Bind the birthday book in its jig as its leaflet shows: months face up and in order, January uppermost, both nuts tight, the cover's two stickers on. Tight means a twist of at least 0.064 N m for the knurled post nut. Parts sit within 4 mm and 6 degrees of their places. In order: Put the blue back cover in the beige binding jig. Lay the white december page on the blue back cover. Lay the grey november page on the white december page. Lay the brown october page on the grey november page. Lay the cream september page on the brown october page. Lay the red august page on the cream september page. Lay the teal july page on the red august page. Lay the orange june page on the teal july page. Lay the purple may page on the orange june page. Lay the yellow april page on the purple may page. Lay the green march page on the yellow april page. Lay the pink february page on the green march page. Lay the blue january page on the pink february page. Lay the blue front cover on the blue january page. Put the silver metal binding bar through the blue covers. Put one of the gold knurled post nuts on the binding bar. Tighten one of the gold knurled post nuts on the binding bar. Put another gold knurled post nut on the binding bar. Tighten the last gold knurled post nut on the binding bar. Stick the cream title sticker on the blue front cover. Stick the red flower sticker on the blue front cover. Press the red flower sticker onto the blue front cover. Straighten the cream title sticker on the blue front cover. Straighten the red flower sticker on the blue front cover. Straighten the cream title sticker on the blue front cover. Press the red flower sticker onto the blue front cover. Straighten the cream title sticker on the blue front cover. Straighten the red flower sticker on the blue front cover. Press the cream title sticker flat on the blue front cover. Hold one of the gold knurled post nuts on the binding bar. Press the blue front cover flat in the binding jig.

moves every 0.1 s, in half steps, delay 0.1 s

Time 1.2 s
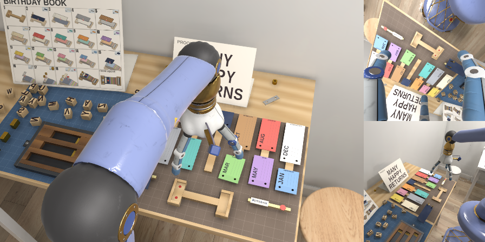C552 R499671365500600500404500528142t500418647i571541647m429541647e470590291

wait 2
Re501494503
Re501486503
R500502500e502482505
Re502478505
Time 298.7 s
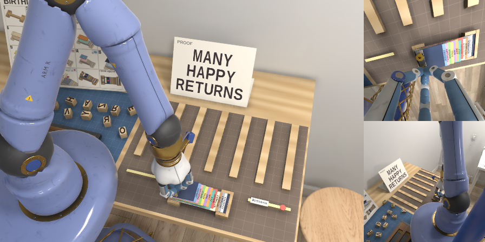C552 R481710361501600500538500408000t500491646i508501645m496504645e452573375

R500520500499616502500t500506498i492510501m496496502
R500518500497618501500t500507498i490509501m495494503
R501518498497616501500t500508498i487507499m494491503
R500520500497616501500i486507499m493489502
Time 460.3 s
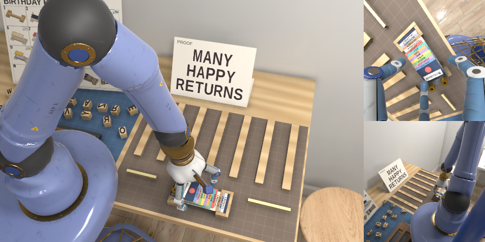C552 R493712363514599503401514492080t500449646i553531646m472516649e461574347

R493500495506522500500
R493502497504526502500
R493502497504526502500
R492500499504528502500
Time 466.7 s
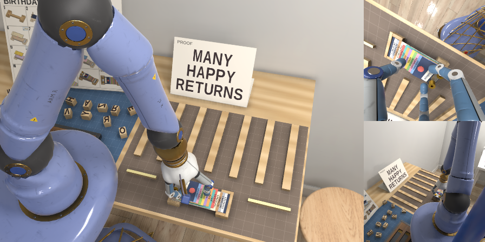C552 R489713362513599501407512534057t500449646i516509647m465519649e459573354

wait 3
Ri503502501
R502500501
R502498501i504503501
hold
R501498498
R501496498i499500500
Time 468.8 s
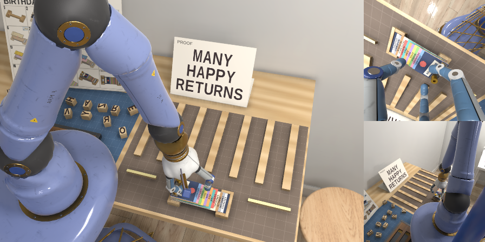C552 R490712366513599501407512534058t500449646i517510647m464520647e458572353

R501506503
R500504500
R498504499
R500504500i501501501
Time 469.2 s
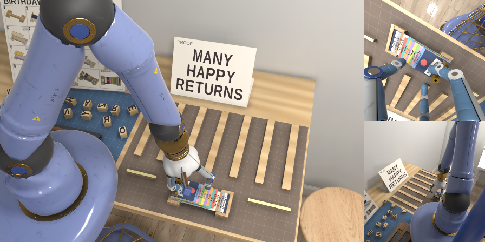C552 R490713366513599501407512534058t500449646i516509646m464520647e459573356

R500506500i503502502
Ri503503502
Ri504505502
R503504499i505507503
Ri505509503
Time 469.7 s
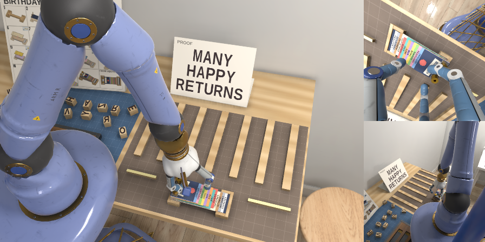C552 R489713366513599500407512534057t500449646i515507646m464520647e460573356

Ri506509503
Ri506510503
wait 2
R500502500
R500500500
R500498500
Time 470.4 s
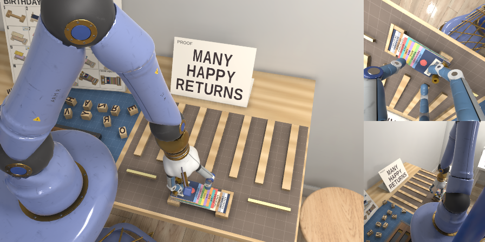C552 R490713366512599500406512533058t500449646i516509646m464520647e460573355

R501496498
R499494497i503506501
R498488499
R498484499500500500500
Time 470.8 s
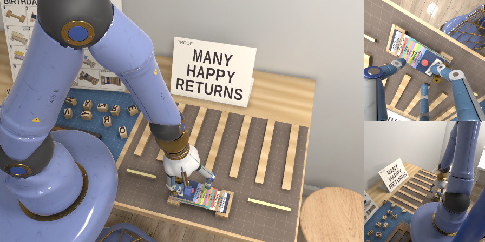C552 R490712366513599501407512534060t500449646i517514648m464520647e459573354

R503488493498492504500
R506492490500484506500
R507494488499480508500
R505494487499480508500
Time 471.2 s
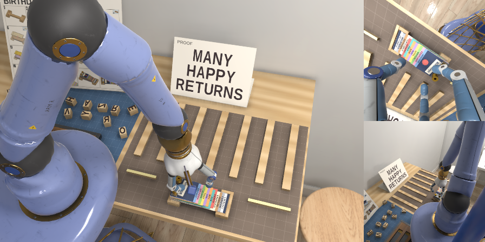C552 R490709365510600501404509526062t500449646i519516648m464520647e458572347

R505494487499480508500
R506494485499480508500
R506494485499480508500
R507494488499482508500
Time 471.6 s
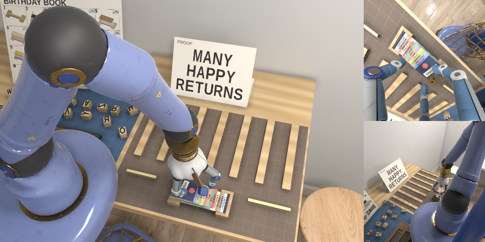C552 R491708362503600500401503510062t500449646i519516648m464520647e459573337

R503496493500490506500
hold
R500500500500500500500
hold
Rt500507501i516505499m498501500
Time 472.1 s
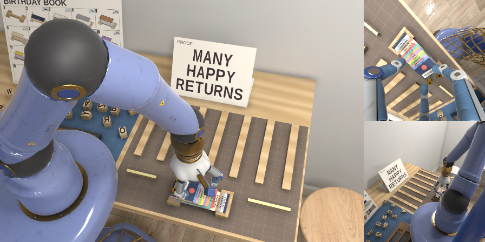C552 R492707360500600500400500504062t500449646i519516648m464520647e460575333

R500498500t500502500i523508498m493504499
R500494500t500495500i525510498m489507499
R501492498t500487500i521510499m486508500
R501494498t500486500i515508500m487508500
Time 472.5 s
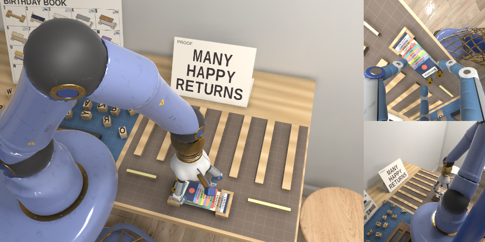C552 R492707361500600500400500504079t500451647i539523647m458524646e459575333

R501494498i509505500
R501492498
R501492498
R501494498
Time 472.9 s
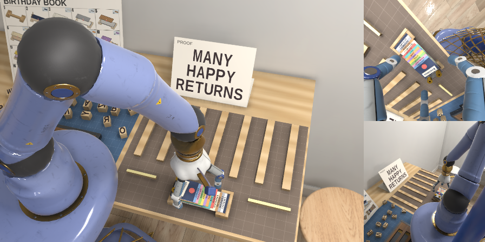C552 R492705360500600500400500504108t500437647i553531647m446531647e458574332

hold
hold
hold
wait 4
R512502518
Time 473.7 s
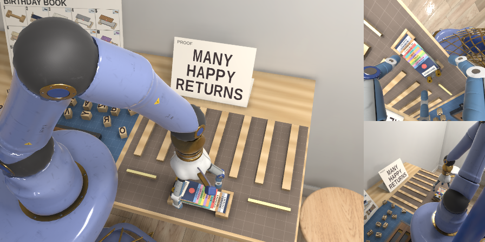C552 R492704360500600500400500504110t500437647i554531647m446532647e457573332

R522506537
R529514546
R529520544
R519528527
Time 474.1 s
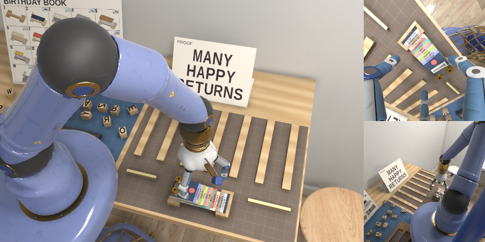C552 R497707368500600500400500504110t500437647i554531647m446532647e463576335

R505532509
R499524502
R498512499
R500506500
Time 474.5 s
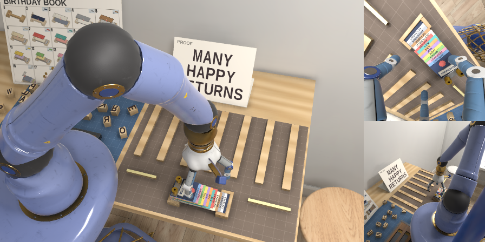C552 R499712370500600500400500504110t500437647i554531647m446532647e469581338

hold
R500504500
R500506500
R500506500
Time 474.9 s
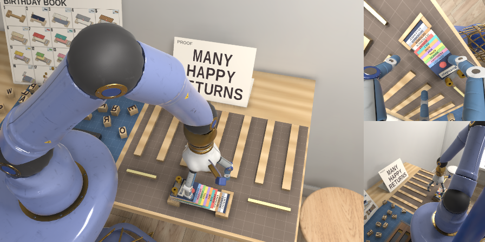C552 R499714370500600500400500504110t500437647i554531647m446532647e469581339

hold
hold
R500502500
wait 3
R500502500
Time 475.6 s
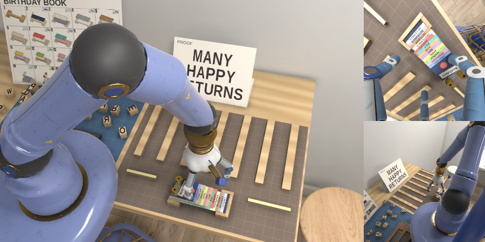C552 R499714370500600500400500504110t500437647i555531647m446532647e470582339

hold
hold
R501504498
R503504499
R503502499
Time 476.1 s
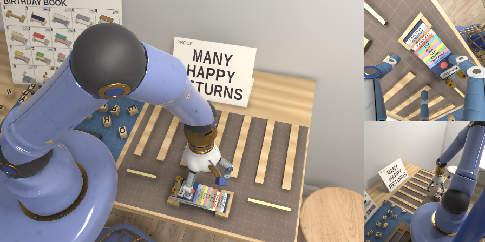C552 R499714370500600500400500504110t500437647i555532646m446532647e470582339

R503502499
R503502499
R503502499
R503502499
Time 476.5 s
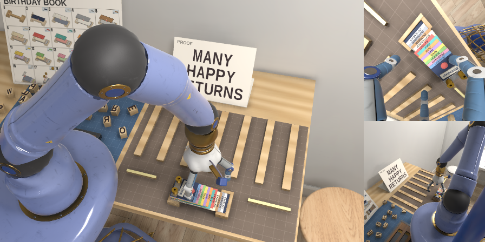C552 R499714370499600499400499504111t500437647i555533646m446532647e470582339

R503502499
Ri500498501
Ri500497501
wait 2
Ri500496500
R502500501
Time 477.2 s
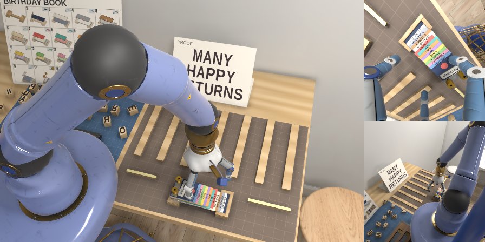C552 R499714370499600499400499504110t500437647i554533647m446532647e470582339

R500498500
R500494500
R500488500i500498501
R500486500i500501500
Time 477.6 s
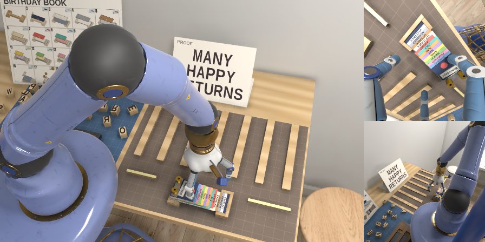C552 R499713370500600500400500504109t500437647i555530647m446532647e470582339

R500490500i500502500
hold
hold
R500506500
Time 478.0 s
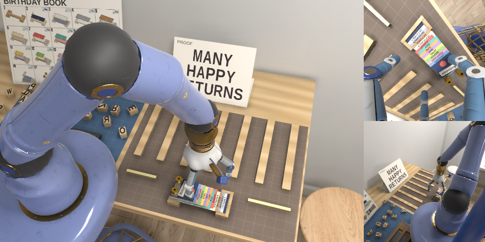C552 R499711370500600500400500504110t500437647i554531647m446532647e468580338

R497512501
R499512502
R500508500
R500504500
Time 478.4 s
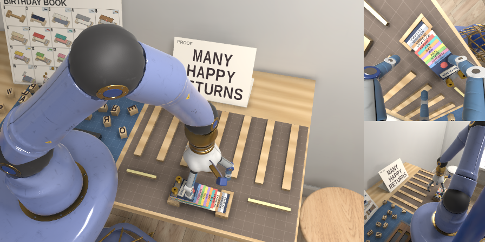C552 R499714370500600500400500504110t500437647i554531647m446532647e470582339

R501504503
hold
R503502503
R503502503i499500500
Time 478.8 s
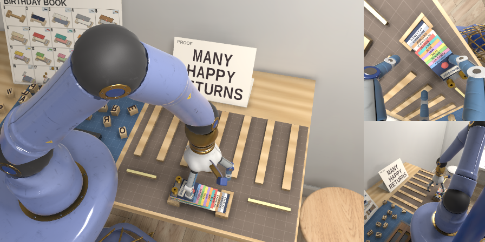C552 R499714370500600500400500504111t500437647i556532646m446532647e470582339

R503502503
R504502502i497499500
hold
Ri496498501
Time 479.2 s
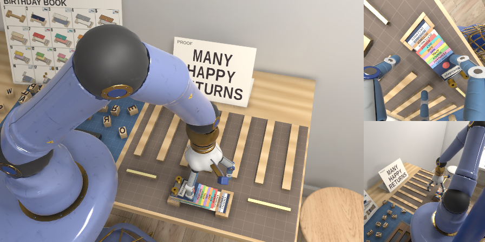C552 R500714371499600500400499504112t500437647i557533646m446532647e471582339

Ri496498501
hold
Ri496498501
hold
Ri495497501
R503502503
R505502504
R505502504
Ri494496502
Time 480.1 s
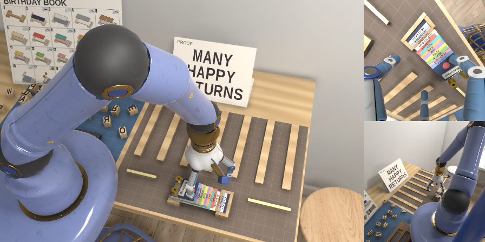C552 R500714371499600499400499504111t500437647i556533646m446532647e471583340

hold
hold
R500502500
R499502497i493495501
R499500497
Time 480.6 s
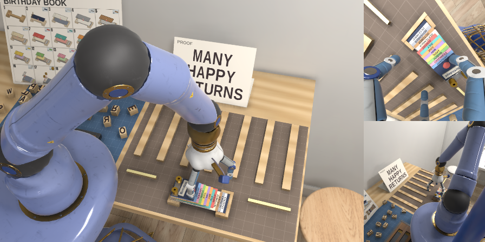C552 R500714371499600499400499504111t500437647i555533647m446532647e471583340

R498498499
R500496500
R500494500i497498500
R500484500i502501499
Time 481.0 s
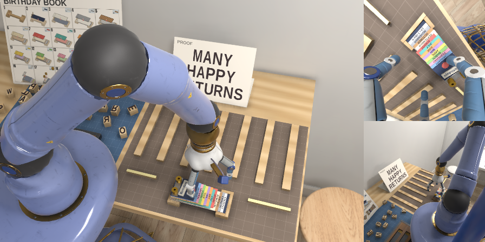C552 R500714371500600500400500504107t500437647i550529648m446532647e470582339

R500474500i504503499
R499466497i505503499
R494460498
R481464499
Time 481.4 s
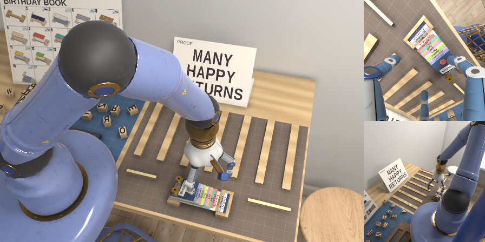C552 R500709371500600500400500504108t500437647i552530647m446532647e467579338

R467470497
R462474497
R462474497
R460474497
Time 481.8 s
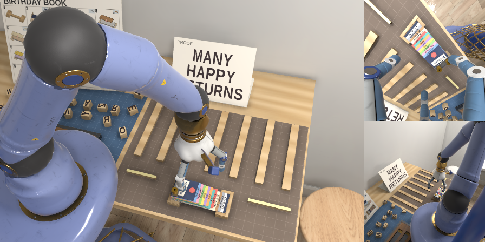C552 R494701370500600500400500504110t500437647i554531646m446532647e458573337

R462476497
R477486499
R494496500
hold
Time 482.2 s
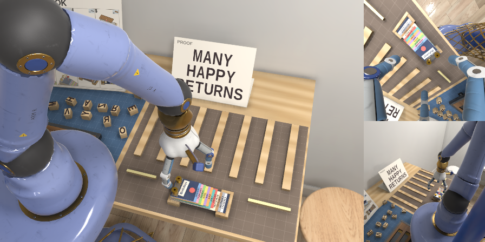C552 R486696370501600500400501504110t500437647i554531646m446532647e450568338

hold
hold
hold
hold
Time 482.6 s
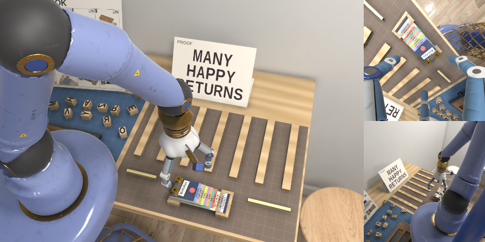C552 R486696370500600500400500504110t500437647i554531646m446532647e450568338

hold
hold
hold
hold
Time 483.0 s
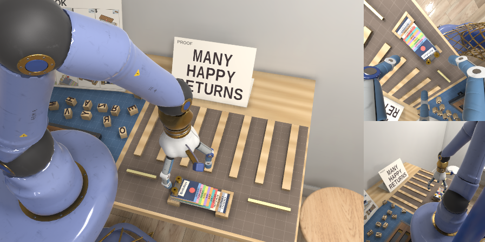C552 R486696370500600500400500504110t500437647i554531646m446532647e450568338

hold
hold
hold
hold
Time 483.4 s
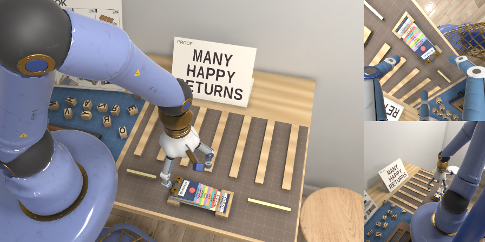C552 R486696370500600500400500504110t500437647i554531646m446532647e450568338

done
